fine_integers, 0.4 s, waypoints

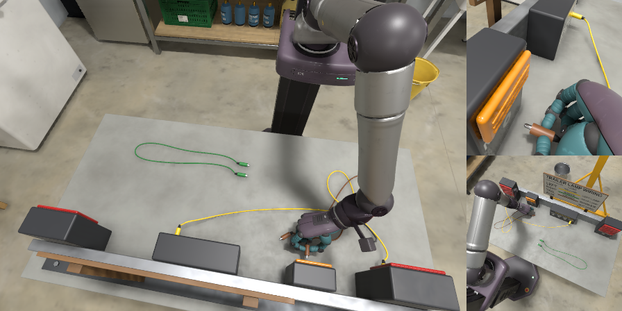R 613 51 31, 43 1 -90, 2 -100 -1, 2, tips 17 34 106, 19 57 108, 7 45 64, -10 42 57, -22 41 52. Base. Camera 753 -103 772, -47 -12 -87, -19 98 -3
61288,5127,3101,-30521,-292,-6956,184,1706,3435,10590,1898,5739,10814,657,4501,6418,-1044,4234,5654,-2182,4146,5169,0,0,0

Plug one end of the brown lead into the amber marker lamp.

63283,5256,3052,-30514,-293,-6960,0,1810,3792,10384,1967,5315,10513,659,4499,6428,-1063,4253,5620,-2117,4066,5198,0,-8,0
